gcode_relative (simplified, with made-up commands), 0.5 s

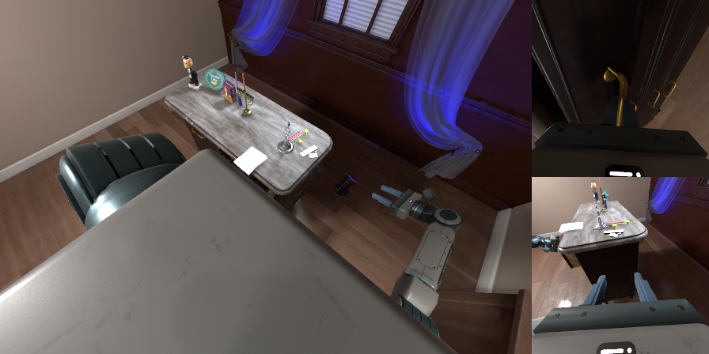R 662 -74 941, 15 89 -43, 99 -17 0, 50. L 355 518 711, 76 34 -56, -59 -1 -80, 10. Camera 106 48 1614, 37 35 -86, 68 -73 0

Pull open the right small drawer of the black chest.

T1 G91 G1 X0.6 Y-0.4 Z-0.2
T2 G91 G1 X-70.9 Y-0.5 Z-0.3 A-0.1 B16.0 C-0.2 S0.0
